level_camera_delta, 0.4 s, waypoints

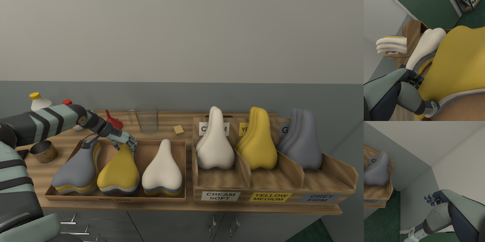R 532 207 117, 1 100 0, 74 -1 67, 81, tips 13 -10 103, 18 89 104, 3 90 105, -11 90 102. L -248 572 465, 2 100 9, -100 1 2, 49, tips 12 -10 105, 18 -71 105, 3 -70 105, -10 -68 102. Base. Head 23 41. Camera 1548, 0 66 75, 100 0 0

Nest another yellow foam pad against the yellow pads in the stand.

R501500500500500500500 L501476500500500500481t502477496i500512499m500508499r500503500 B500500500
